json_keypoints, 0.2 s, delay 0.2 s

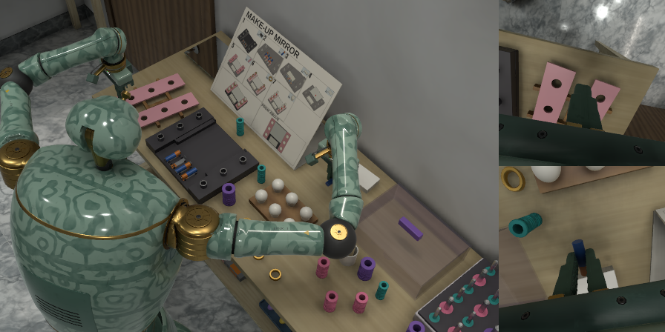R 525 -453 82, 1 0 -100, 46 89 0, 13. L 545 229 107, 0 0 -100, 48 88 0, 0. Base. Camera -487 -637 1438, 56 24 -79, 40 -92 0
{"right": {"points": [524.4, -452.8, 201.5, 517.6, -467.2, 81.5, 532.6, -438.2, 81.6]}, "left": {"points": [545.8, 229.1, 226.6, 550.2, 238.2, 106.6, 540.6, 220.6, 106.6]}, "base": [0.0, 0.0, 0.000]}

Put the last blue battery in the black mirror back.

{"right": {"points": [511.1, -370.6, 226.9, 501.8, -372.6, 106.8, 519.5, -363.3, 107.0]}, "left": {"points": [545.3, 228.9, 226.1, 549.8, 238.5, 106.2, 540.1, 220.5, 106.1]}}
